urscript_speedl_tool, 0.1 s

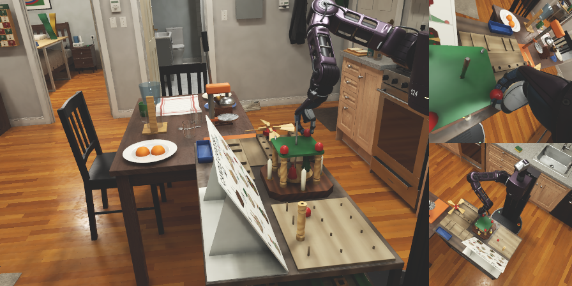R 292 451 1082, 17 97 -19, -65 26 72, 19, tips 13 24 104, 20 55 105, 5 56 105, -8 34 51, -17 33 46. Base. Camera 617, -2 40 91, 100 5 0

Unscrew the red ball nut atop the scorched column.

speedl(in_tool([-0.001, 0.005, -0.002, 0.02, -0.56, -2.11]), a=5)
rq_move(242)
set_thumb([0.000, 0.000, 0.000])
set_index([0.000, 0.000, 0.000])
set_middle([0.000, 0.000, 0.000])
set_ring([0.000, 0.000, 0.000])
set_little([0.000, 0.000, 0.000])
set_base([0.000, 0.000, 0.00])
